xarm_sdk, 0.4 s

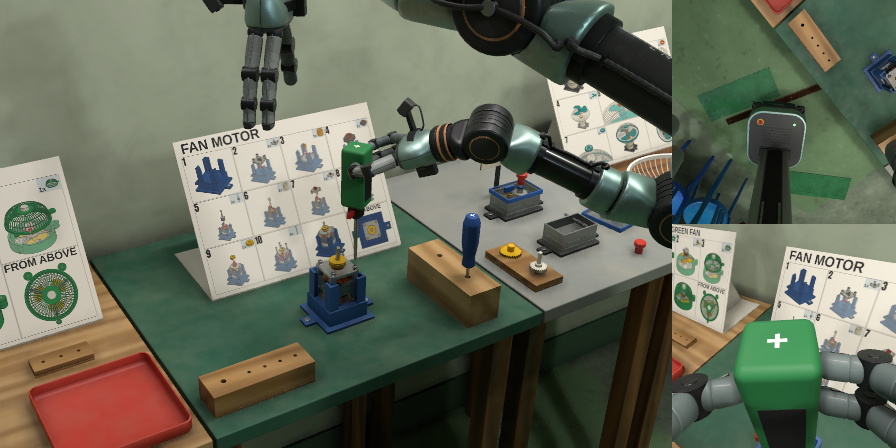R 593 -336 308, 91 -15 -40, -17 -99 -2, 36, tips 0 -28 129, 12 25 130, -12 25 130. L 624 -9 548, -2 0 -100, 5 -100 -1, 126, tips 0 75 145, 12 -74 147, -12 -74 147. Base. Camera 287 998 964, 22 -84 -49, -97 -25 1
right.set_servo_cartesian([592.7, -336.4, 308.4, -177.4, -66.6, -12.2])
right.set_gripper_position(243)
right.move_thumb(0.0, -28.4, 129.3)
right.move_index(11.5, 24.6, 130.2)
right.move_middle(-11.5, 24.8, 129.9)
left.set_servo_cartesian([624.3, -9.4, 548.1, -179.7, 1.4, 2.7])
left.set_gripper_position(850)
left.move_thumb(0.0, 75.1, 145.5)
left.move_index(11.5, -74.0, 146.6)
left.move_middle(-11.5, -74.0, 146.6)
base.move(0.0, 0.0, 0.0)

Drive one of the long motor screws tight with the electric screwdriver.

right.set_servo_cartesian([591.8, -335.9, 304.1, -177.6, -67.0, -11.9])
right.set_gripper_position(143)
right.move_thumb(0.0, -14.1, 122.9)
right.move_index(11.5, 11.9, 125.1)
right.move_middle(-11.5, 12.2, 125.1)
left.set_servo_cartesian([624.3, -9.4, 547.8, -179.6, 1.4, 2.7])
left.move_thumb(0.0, 75.1, 145.4)
left.move_index(11.5, -74.1, 146.5)
left.move_middle(-11.5, -74.1, 146.5)
base.move(0.1, -0.1, 0.0)
